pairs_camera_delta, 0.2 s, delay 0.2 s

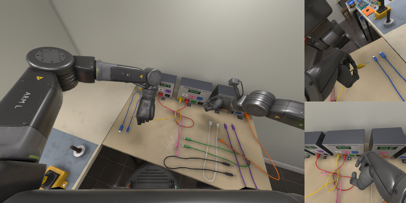R 273 29 575, -67 41 62, 44 -44 78, 8, tips 17 30 107, 18 64 108, 6 44 74, -10 40 66, -22 39 59. L -51 88 548, -8 55 83, 19 -81 56, 0, tips 17 -38 107, 19 -53 108, 7 -45 62, -10 -43 56, -22 -42 51. Base. Head 0 50. Camera 1383, 0 -61 -79

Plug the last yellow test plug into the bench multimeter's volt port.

R: position x=+0 y=+0 z=+0 grip=+1 thumb thumb_x=+0 thumb_y=+0 thumb_z=+0 index index_x=+0 index_y=+0 index_z=+0 middle middle_x=+0 middle_y=+0 middle_z=+0 ring ring_x=+0 ring_y=+0 ring_z=-1 little little_x=+1 little_y=+0 little_z=-1 | L: position x=-12 y=-29 z=+12 rotation rx=-0.1 ry=+11.3 rz=+13.9 thumb thumb_x=+1 thumb_y=-6 thumb_z=-4 index index_x=+1 index_y=+6 index_z=-4 middle middle_x=+0 middle_y=+0 middle_z=+0 ring ring_x=+0 ring_y=+0 ring_z=+0 little little_x=+0 little_y=+0 little_z=+0
